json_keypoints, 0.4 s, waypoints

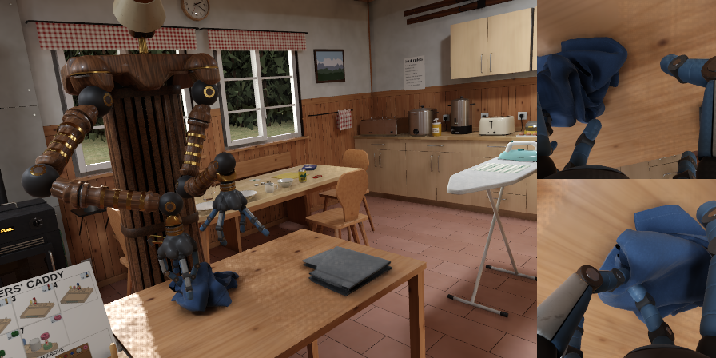R 548 -154 893, 0 0 -100, 17 98 0, 3, tips 0 -7 177, 115 0 177, -1 16 178, -116 0 177. L 500 90 989, 0 0 -100, -50 87 0, 119, tips 0 70 179, 145 0 158, 0 -69 179, -144 0 159. Base. Camera 1796 -564 1481, -82 53 -20, 56 82 -10
{"right": {"points": [547.4, -153.9, 1013.2, 545.6, -165.3, 893.2, 549.5, -143.1, 893.2], "thumb": [0.0, -6.5, 176.9], "index": [115.2, 0.0, 176.7], "middle": [-1.1, 15.7, 177.5], "ring": [-115.5, 0.0, 177.0]}, "left": {"points": [500.0, 89.1, 1108.6, 465.0, 150.0, 988.9, 534.7, 29.3, 988.3], "thumb": [0.0, 69.6, 178.8], "index": [145.3, 0.0, 158.2], "middle": [0.0, -69.4, 178.8], "ring": [-144.1, 0.0, 159.4]}, "base": [0.0, 0.0, 0.000]}

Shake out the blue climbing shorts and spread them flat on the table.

{"right": {"points": [558.2, -163.7, 1063.3, 556.3, -174.3, 943.4, 559.7, -154.3, 943.3], "thumb": [0.0, 21.4, 154.7], "index": [115.8, 0.0, 176.6], "middle": [0.2, -25.9, 143.4], "ring": [-115.6, 0.0, 176.5]}, "left": {"points": [500.2, 89.2, 1108.4, 465.1, 150.2, 988.8, 535.0, 29.3, 988.1], "thumb": [0.0, 69.3, 178.8], "index": [146.6, 0.0, 157.7], "middle": [0.0, -69.6, 179.1], "ring": [-146.9, 0.0, 157.5]}}
